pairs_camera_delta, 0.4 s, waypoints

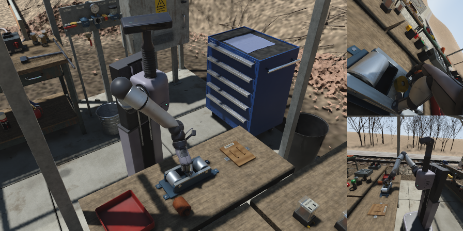R 60 245 1258, 4 80 60, 32 56 -76, 29, tips 13 11 91, 13 68 91, 5 36 62, -8 34 55. Base. Camera 1870, -4 -81 -59

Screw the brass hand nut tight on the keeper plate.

position x=+3 y=+0 z=+0 rotation rx=-2.7 ry=-46.7 rz=-34.6 grip=+1 thumb thumb_x=+0 thumb_y=+0 thumb_z=+0 index index_x=+0 index_y=+1 index_z=+0 middle middle_x=+0 middle_y=+0 middle_z=-1 ring ring_x=+0 ring_y=+0 ring_z=+0
